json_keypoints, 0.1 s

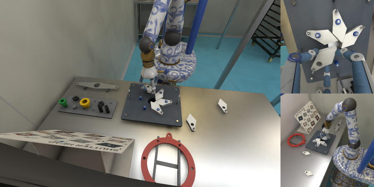R 395 -98 94, 14 13 -98, 82 -57 4, 47, tips 0 -34 147, 27 15 146, -27 15 146. Base. Camera 920 -62 620, -67 -12 -73, -17 99 -1
{"arm": {"points": [378.2, -113.8, 212.0, 366.9, -79.0, 92.9, 422.3, -117.0, 95.5], "thumb": [0.0, -33.6, 146.7], "index": [26.8, 14.8, 145.9], "middle": [-27.0, 14.7, 145.8]}, "base": [0.0, 0.0, 0.000]}

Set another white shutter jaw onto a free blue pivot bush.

{"arm": {"points": [378.2, -113.8, 208.8, 373.1, -83.2, 90.0, 416.2, -112.8, 92.0], "thumb": [0.0, -19.9, 142.5], "index": [20.5, 5.2, 142.8], "middle": [-19.0, 4.1, 141.8]}, "base": [0.0, 0.1, 0.000]}
